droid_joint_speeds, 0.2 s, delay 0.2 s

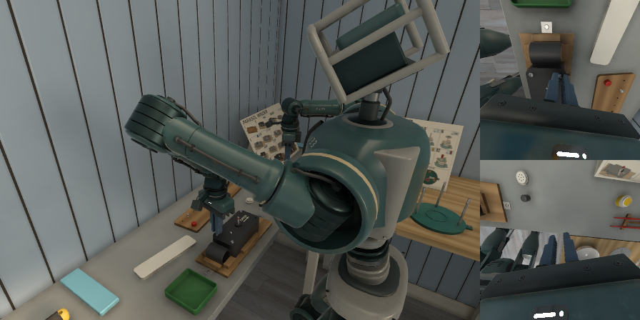R joints 78 80 -74 131 -88 95 30, 327 -315 1028, 0 0 -100, 34 -94 0, 15. L joints 117 20 -135 116 -79 49 160, 371 97 940, 0 1 -100, 98 -21 0, 8. Torso joints 446. Base. Camera -48 632 1494, 48 -76 -43, -84 -54 1

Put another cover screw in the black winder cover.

[0.00, 0.00, 0.00, 0.00, 0.00, 0.00, 0.00, 0.87, 0.01, 0.02, 0.00, 0.00, 0.01, 0.01, -0.03, 1.00, 0.000, 0.000, 0.000, 0.00]
